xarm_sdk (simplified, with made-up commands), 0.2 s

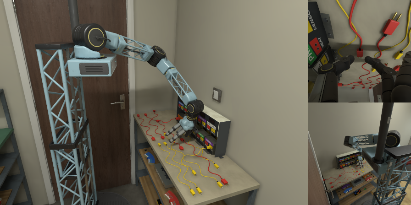R 638 105 51, -12 35 -93, -94 -33 0, 29, tips 0 -28 176, 30 125 157, 0 25 178, -30 124 157. Base. Camera 285 -1076 737, 11 94 -34, 99 -11 2
arm.set_servo_cartesian([637.8, 105.4, 50.8, -179.9, 21.8, -70.7])
arm.set_gripper_position(163)
arm.move_thumb(0.0, -27.5, 176.0)
arm.move_index(30.3, 125.0, 156.8)
arm.move_middle(0.0, 25.0, 177.8)
arm.move_ring(-30.3, 124.5, 157.0)
base.move(0.0, 0.0, 0.0)

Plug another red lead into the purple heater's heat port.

arm.set_servo_cartesian([637.5, 105.5, 42.6, -179.9, 21.8, -65.2])
arm.set_gripper_position(164)
arm.move_thumb(0.0, -27.7, 176.0)
arm.move_index(30.3, 124.4, 156.4)
arm.move_middle(0.0, 25.1, 177.7)
arm.move_ring(-30.3, 124.3, 157.0)
base.move(0.2, 0.0, 0.0)
